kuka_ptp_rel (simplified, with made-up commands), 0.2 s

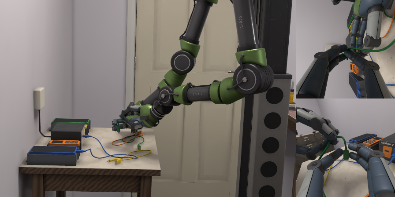R joints 13 9 37 77 -109 -43, 440 -63 914, 50 86 3, 86 -50 -8, 11, tips 0 -14 146, 12 14 146, -12 13 147. L joints -43 -21 100 -7 -39 11, 417 -54 956, 80 -57 -17, -14 10 -98, 0, tips 0 7 147, 12 -5 148, -12 -5 148. Torso joints 788. Base. Camera 393 1727 1347, -4 -98 -17, -100 3 3

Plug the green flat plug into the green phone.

R: PTP_REL {A1 0.00, A2 -0.04, A3 0.07, A4 0.01, A5 0.00, A6 0.03}
R: GRIP(3.0)
R: SET_thumb({thumb_x 0.0, thumb_y 1.2, thumb_z 0.5})
R: SET_index({index_x 0.0, index_y -2.8, index_z 0.4})
R: SET_middle({middle_x 0.0, middle_y -2.1, middle_z 0.2})
